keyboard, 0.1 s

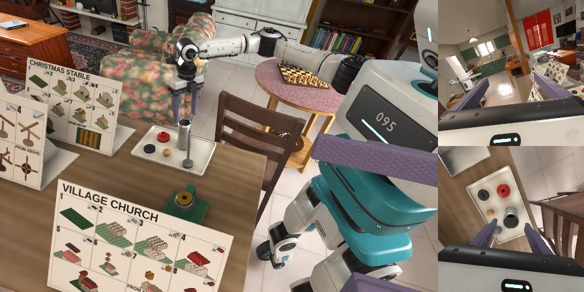R -66 550 773, 0 100 0, 74 0 67, 78. L 99 119 92, -96 7 27, 28 19 94, 128. Base. Camera 727, 9 67 74, 99 -13 0

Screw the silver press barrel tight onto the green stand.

R> f10
